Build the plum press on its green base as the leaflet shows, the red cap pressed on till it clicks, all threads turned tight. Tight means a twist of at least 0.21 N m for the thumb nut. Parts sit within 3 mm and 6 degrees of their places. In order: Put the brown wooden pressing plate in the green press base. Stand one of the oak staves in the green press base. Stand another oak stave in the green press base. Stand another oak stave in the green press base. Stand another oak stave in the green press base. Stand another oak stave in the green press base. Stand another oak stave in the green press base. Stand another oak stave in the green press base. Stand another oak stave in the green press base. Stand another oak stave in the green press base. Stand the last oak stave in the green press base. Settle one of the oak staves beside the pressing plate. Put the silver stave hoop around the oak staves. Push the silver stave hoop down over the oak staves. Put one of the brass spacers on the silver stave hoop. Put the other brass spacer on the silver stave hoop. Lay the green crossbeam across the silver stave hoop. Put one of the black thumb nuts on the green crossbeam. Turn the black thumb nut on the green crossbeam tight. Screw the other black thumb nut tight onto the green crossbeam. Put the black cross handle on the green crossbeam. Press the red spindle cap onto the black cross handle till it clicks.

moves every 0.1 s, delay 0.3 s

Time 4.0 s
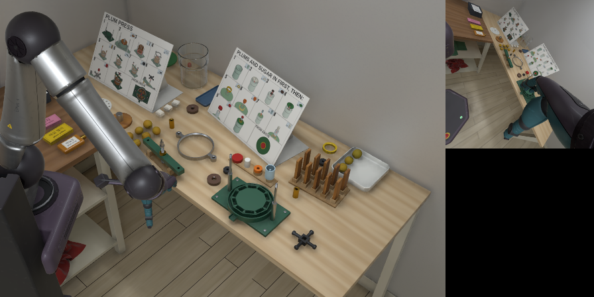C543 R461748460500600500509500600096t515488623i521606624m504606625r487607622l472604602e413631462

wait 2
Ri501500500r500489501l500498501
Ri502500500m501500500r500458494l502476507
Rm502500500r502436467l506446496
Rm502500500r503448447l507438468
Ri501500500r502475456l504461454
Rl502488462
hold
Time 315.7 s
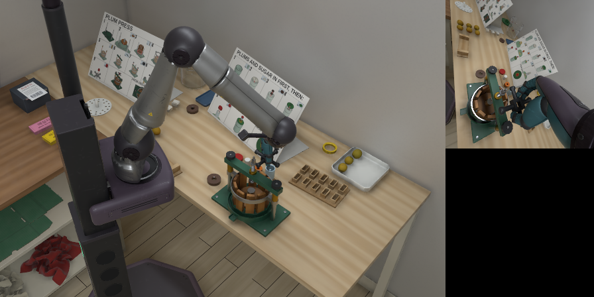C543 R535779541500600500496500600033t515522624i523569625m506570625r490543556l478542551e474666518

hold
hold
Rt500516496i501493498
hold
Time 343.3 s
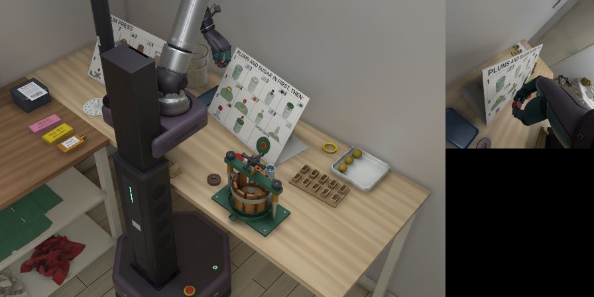C543 R504785671495600494578500438013t514531624i523558625m507560625r490543556l478542551e488670625

R521492429499524500500
R519492428499525499500
R517492428499525499500
R516492427499524500500
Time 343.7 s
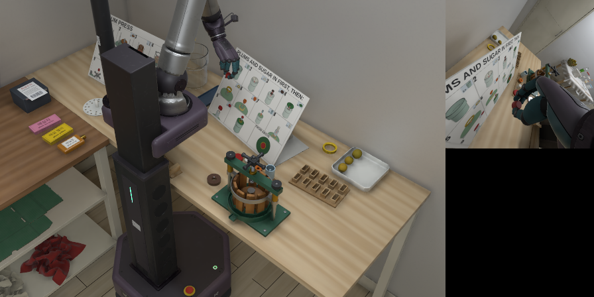C543 R511783649493600495560500420013t515531624i524559626m507560625r490543556l478542551e484665613

R515492427499524500500
R513492427499524500500
R512492427499524500500
R510492426498524500500
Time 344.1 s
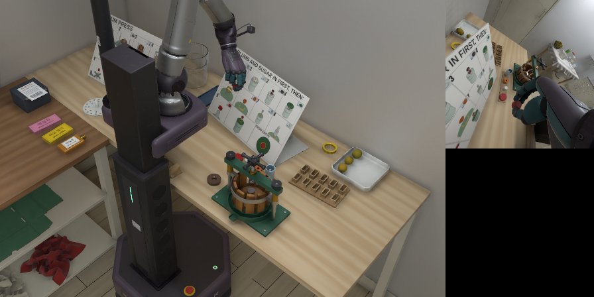C543 R517781627492600496537499407013t515531624i524559626m507560625r490543556l478542551e477662604

R509492426498524500500
R509492426498524500500
R509492426498524500500
R509492426499524500500
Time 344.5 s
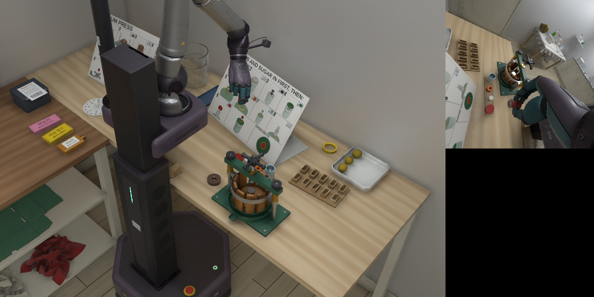C543 R521778604491600497511498401013t515531624i524559626m507560625r490543556l478542551e472661598

R509492427499524500500
R509492427499524500500
R509493426498524500500
R508495426498524500500e527505489
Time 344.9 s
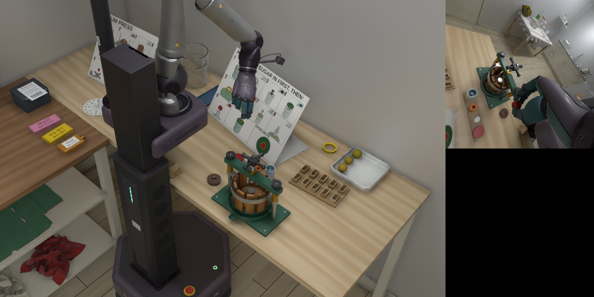C543 R524776581490600499485498401013t515532624i524559626m507560625r490543556l478542551e472661596

R508503429498523500500
R507512435498522500500
R505519454499515500500
R502521474499509500500
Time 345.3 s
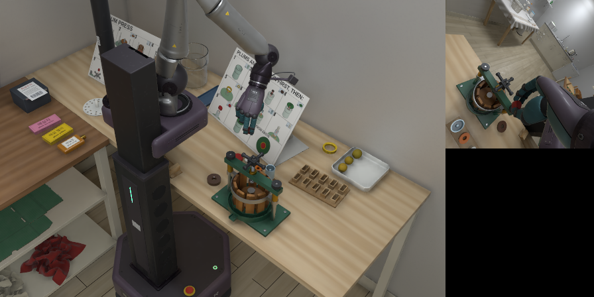C543 R527774558490600501460497409013t515532624i524559626m507560625r490543556l478542551e480662593

R500516490
hold
hold
hold
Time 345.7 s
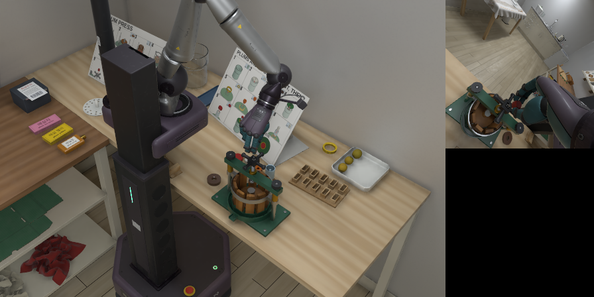C543 R529779544490599502445496416013t515532624i524559626m507560625r490543556l478542551e490666590

hold
hold
hold
R500500501
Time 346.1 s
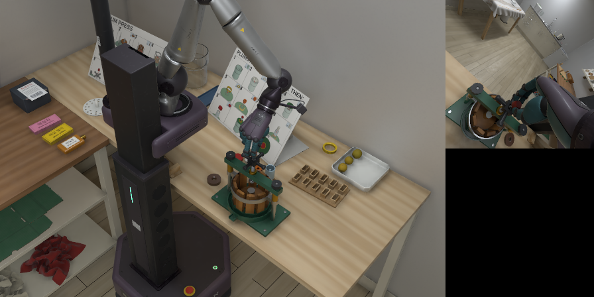C543 R529781544490599501445495417013t515532624i524559626m507560625r490543556l478542551e491666590

R499500502t505524491
hold
R499500501
Rt502517494i498491497m499492496
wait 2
R499502500500500497500m500492497
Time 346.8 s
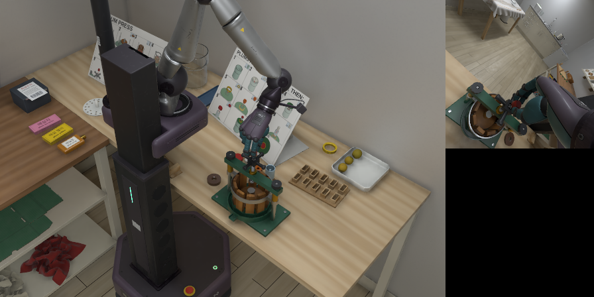C543 R529781545490599501445495417013t517532624i524560626m507560625r490543556l478542551e491666590

R499504500501500495500
R498506500501500495500
R499508499
R499509499
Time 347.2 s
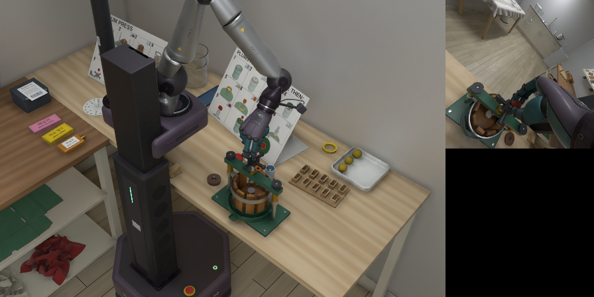C543 R529781545491600501445496417013t516532624i524560626m506560625r490543556l478542551e491666590

R499509500
R499509500t500517495
R499509500t500518494
R499509500t501520493i498489496m499491496
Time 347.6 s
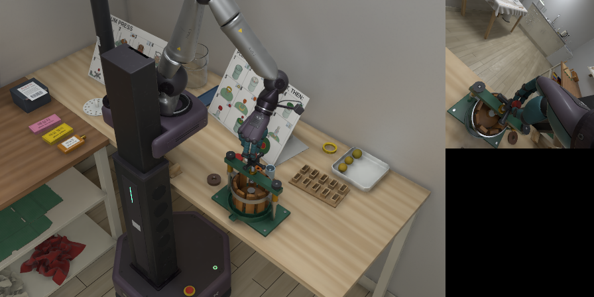C543 R529784544495600502445499417013t516532624i524560626m506560626r490543556l478542551e491666590

R498509501t501522492i498488496m499490495
Rt502523491m500489495
R498508501500500500500m500490496
Rt502523492i498488496
